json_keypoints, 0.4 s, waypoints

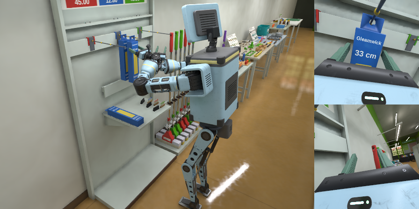R 575 -255 478, 27 -75 60, -94 -34 0, 60. L 601 84 536, 96 -1 28, -1 -100 0, 92. Base. Camera -540 1418 961, 51 -73 -46, -82 -57 0
{"right": {"points": [542.7, -164.4, 405.6, 612.4, -241.2, 478.1, 536.9, -268.2, 477.7]}, "left": {"points": [486.2, 84.4, 501.7, 601.0, 27.9, 535.6, 601.5, 139.4, 535.9]}, "base": [0.0, 0.0, 0.000]}

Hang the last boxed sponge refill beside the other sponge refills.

{"right": {"points": [542.7, -164.3, 405.2, 612.4, -241.0, 477.7, 536.9, -268.1, 477.3]}, "left": {"points": [465.6, 84.7, 498.9, 580.3, 28.3, 532.9, 580.9, 139.8, 533.2]}, "base": [0.1, 0.1, 0.000]}
